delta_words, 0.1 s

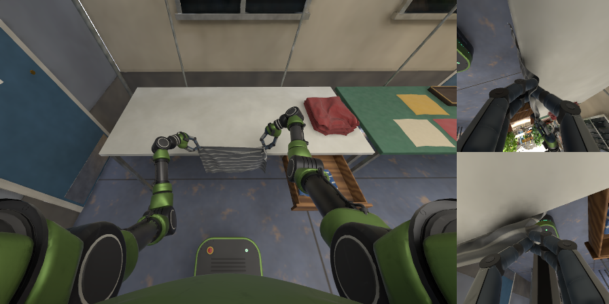R 230 740 557, -19 94 -29, 94 9 -34, 0, tips 0 -9 144, 12 2 146, -12 1 145. L -188 740 556, 57 79 21, 14 -34 93, 0, tips 0 4 145, 12 -2 146, -12 -3 148. Base. Head 0 55. Camera 1593, 0 82 57, 100 0 0

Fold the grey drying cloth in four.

R right 0 tipaway 0t500529482i500476485m500478486 L left 1 away 1 tipaway 0t500485492i500511495m500516492 B519500500 E500499
